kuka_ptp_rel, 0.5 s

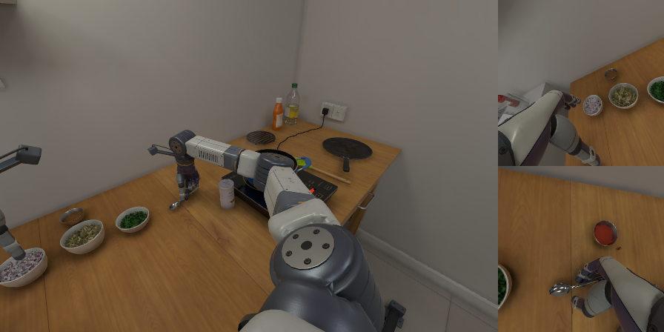R joints 59 60 -52 68 72 -88 58, 574 -478 825, -25 50 -83, 51 -66 -55, 25, tips 15 27 124, 24 67 126, 6 67 125, -10 41 64, -21 40 57. L joints 84 0 -65 77 43 -99 63, 619 -83 1012, 0 0 -100, -100 0 0, 96, tips 15 12 123, 21 -106 124, 4 -106 125, -13 -107 122, -28 -104 102. Torso joints 610. Base. Head -63 33. Camera 91 -79 1342, 38 -75 -55, -89 -46 0

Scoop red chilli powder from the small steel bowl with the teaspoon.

R: PTP_REL {A1 0.66, A2 -0.24, A3 0.12, A4 -0.76, A5 -0.14, A6 -0.53, A7 -0.56}
R: GRIP(47.4)
R: SET_thumb({thumb_x 0.1, thumb_y -9.4, thumb_z 0.1})
R: SET_index({index_x 0.0, index_y 8.0, index_z -0.1})
R: SET_middle({middle_x 0.1, middle_y 9.4, middle_z 0.1})
R: SET_ring({ring_x 0.1, ring_y -0.5, ring_z 1.0})
R: SET_little({little_x -0.6, little_y -0.4, little_z 1.4})
